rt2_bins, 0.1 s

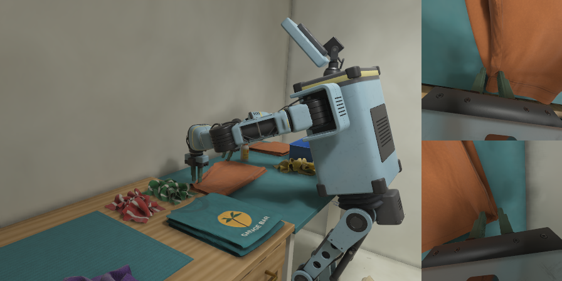R 676 -108 835, 34 -1 -94, 94 0 34, 26. L 573 269 832, -3 0 -100, -100 -1 3, 26. Base. Camera -386 1381 1381, 60 -76 -24, -78 -62 2

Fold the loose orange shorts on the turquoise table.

0 132 128 128 127 121 128 194 131 128 129 127 124 128 195 128 128 128
